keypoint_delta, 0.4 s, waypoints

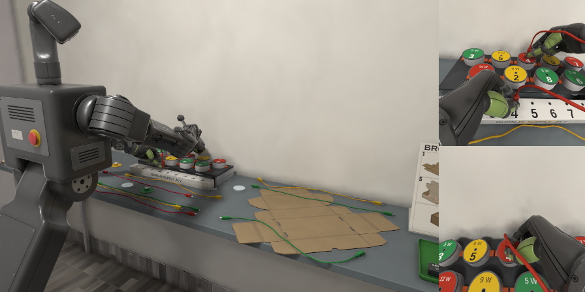R -150 441 1536, -47 75 47, 71 1 70, 0, tips 15 36 124, 16 57 126, 7 45 63, -10 43 56, -22 42 51. L -272 482 1440, 65 74 -18, -25 -1 -97, 0, tips 16 -37 124, 16 -59 126, 6 -45 63, -10 -43 56, -22 -41 51. Base. Camera 1339, 0 26 97, 100 0 0

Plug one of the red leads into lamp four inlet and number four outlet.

R496502501511506500504505494t504534483i507466481m500500500r500500500l500500500 L496508501503495493506495502t504467483i507534482m500500500r500501500l501500501 B500500500
